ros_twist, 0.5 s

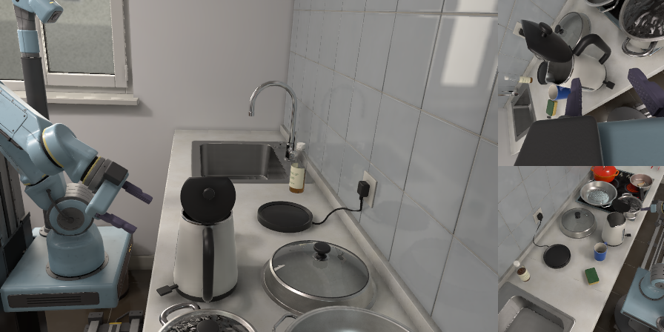R 291 -277 263, 84 -6 -54, -34 -83 -45, 63. Base. Camera 390 -1032 633, 14 92 -36, 99 -12 5

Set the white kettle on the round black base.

twist: {linear: {x: 0.027, y: -0.014, z: -0.085}, angular: {x: 0.04, y: -0.17, z: -0.10}}
gripper: {position: 0.063}
cmd_vel: {linear: {x: 0.000, y: 0.000}, angular: {z: 0.000}}
